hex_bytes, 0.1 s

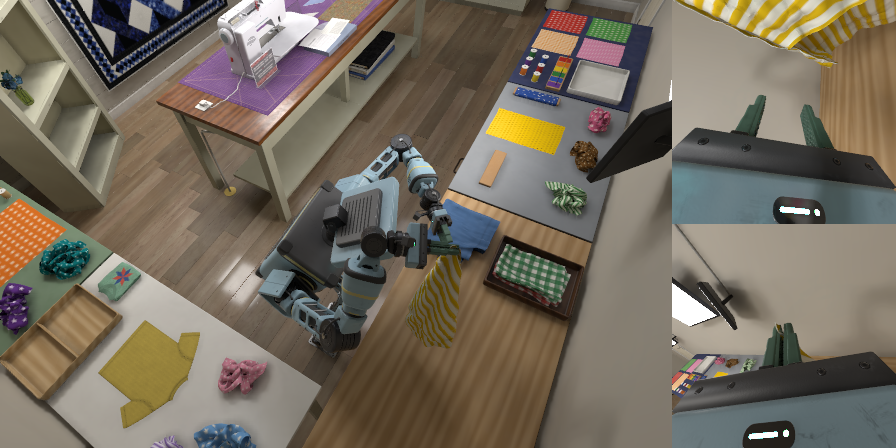R 239 868 498, 99 10 -11, -13 22 -97, 3. L 326 1248 744, 19 4 -98, 0 100 4, 50. Base. Camera 1576, -6 82 56, 100 8 0

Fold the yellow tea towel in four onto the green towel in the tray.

8028078068117F972FFFF8008008008008008008BD800800800
